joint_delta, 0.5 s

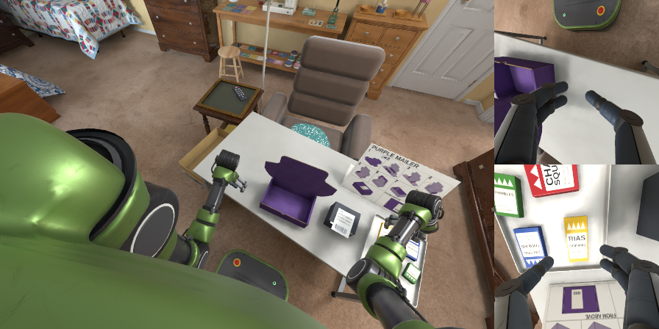R joints 22 20 77 -39 -87 -105, 543 -482 818, 0 0 -100, 15 99 0, 69, tips 0 -43 145, 12 42 147, -12 43 147. L joints 7 -8 114 -15 -99 -102, 421 234 828, 5 -41 -91, 6 91 -41, 26, tips 0 22 146, 12 -21 147, -12 -21 146. Torso joints 636. Base. Camera 96 30 1628, 48 24 -84, 44 -90 0

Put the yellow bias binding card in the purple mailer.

R496506371488589585501t500500500i500501500m500500500 L500500500500500500499t500500500i500500500m500500500 B500500500
